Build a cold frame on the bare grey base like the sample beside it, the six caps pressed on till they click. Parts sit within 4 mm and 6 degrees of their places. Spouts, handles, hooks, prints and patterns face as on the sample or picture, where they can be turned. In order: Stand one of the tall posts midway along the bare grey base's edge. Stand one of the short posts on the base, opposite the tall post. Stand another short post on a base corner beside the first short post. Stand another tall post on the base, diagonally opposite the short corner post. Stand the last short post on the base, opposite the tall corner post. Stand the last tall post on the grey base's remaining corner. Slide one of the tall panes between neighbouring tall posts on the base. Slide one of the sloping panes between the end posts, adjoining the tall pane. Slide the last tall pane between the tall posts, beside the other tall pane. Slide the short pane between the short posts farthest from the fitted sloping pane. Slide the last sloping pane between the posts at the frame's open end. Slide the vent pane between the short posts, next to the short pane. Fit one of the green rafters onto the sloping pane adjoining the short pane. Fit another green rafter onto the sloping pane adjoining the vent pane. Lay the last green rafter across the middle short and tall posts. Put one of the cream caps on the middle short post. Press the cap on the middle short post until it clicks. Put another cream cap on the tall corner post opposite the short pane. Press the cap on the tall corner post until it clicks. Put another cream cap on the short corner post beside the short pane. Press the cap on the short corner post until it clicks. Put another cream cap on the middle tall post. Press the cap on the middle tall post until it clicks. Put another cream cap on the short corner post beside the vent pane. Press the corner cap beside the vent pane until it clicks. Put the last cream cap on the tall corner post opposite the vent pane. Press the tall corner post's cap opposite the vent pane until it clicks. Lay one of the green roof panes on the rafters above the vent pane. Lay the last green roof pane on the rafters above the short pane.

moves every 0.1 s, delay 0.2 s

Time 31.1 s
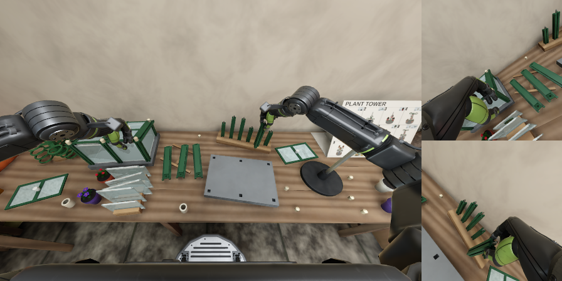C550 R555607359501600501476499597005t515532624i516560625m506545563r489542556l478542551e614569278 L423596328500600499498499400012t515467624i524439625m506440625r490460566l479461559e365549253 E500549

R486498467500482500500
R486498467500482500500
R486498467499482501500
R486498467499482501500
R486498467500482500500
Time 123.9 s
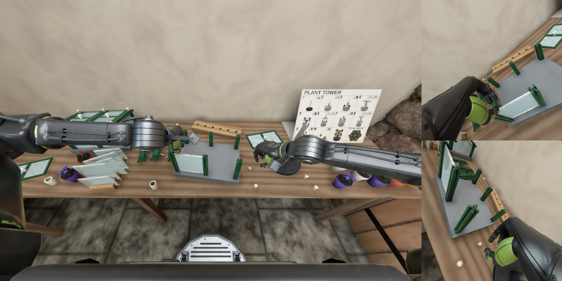C550 R549627327500600501451499587007t516531623i516561624m506544573r490540565l478540559e623556265 L463606332500600504491504400012t515467624i524439625m506440626r490460566l479460559e385549289 E500549

L446502502499497500500
Rt500497500 L446503502499497500500
L446503502
L447503503500498500500
L447503503500497500500
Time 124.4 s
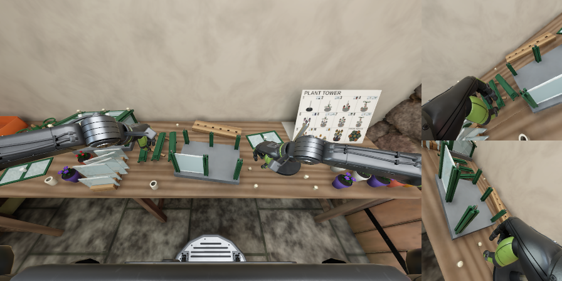C550 R549627327501600501451500587014t515526624i515567626m506544574r490540566l479539559e623556265 L433607334500600502496502400012t515467624i524439625m506440626r490460566l479460559e369551265 E500549

L447503502499497500500
L447503502499497500500
L447503502500497500500
L447502502500497501500
L447505502499497501500
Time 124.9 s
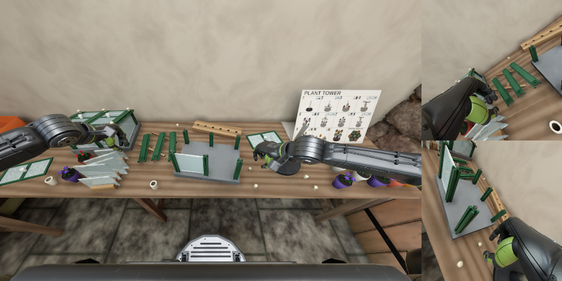C550 R549627327501600501451500587015t515525624i515567626m506544574r490540566l479539559e624556265 L404609337500600501502501400012t515467624i524439625m506440626r490460566l479460559e364552247 E500549

L449509502499497500500
L454515502499497500500
L462522502500497500500
L476523501500497500500
L489519499
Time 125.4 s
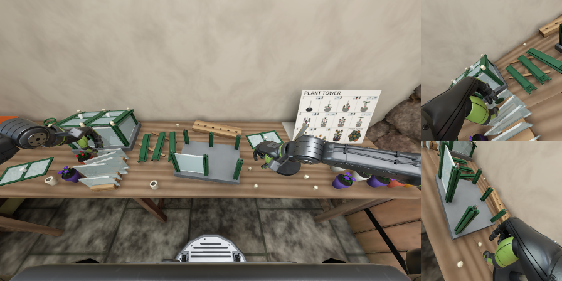C550 R549627327501600501451500587015t515525624i515567626m506544574r490540566l479539559e624556266 L378617339501600500507500400012t515467624i524439625m506440626r490460566l479460559e363553242 E500549

L498510499500499501500
hold
L501499499
hold
hold
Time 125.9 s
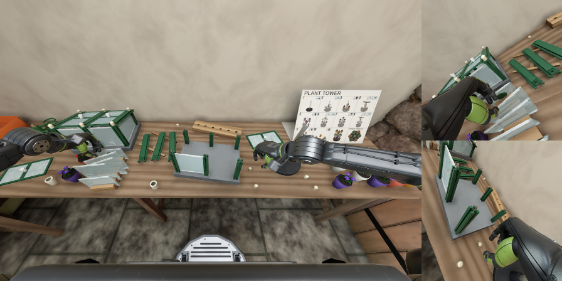C550 R549627327501600501451500587015t515525624i515567626m506544574r490540566l479539559e624556266 L375623339500600499509499400012t515467624i524439625m506440626r490460566l479460559e363554243 E500549

hold
hold
R502500499 L502498499
L503498499
hold
R501499499
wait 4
